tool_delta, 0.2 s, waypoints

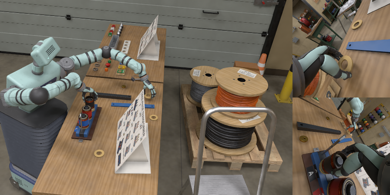R -294 1142 1564, 0 100 0, 90 0 43, 51, tips 13 8 105, 18 72 105, 3 72 105. L 88 1224 1765, -1 100 0, -83 0 56, 53, tips 13 -7 105, 18 -73 106, 3 -72 105. Base. Camera 2085, 3 58 82, 100 -6 0

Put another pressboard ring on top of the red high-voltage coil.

R500499514500500500485t501516498i499488499m500495499 L500500500500500500485t501494500i500504500m500502500 B500500500
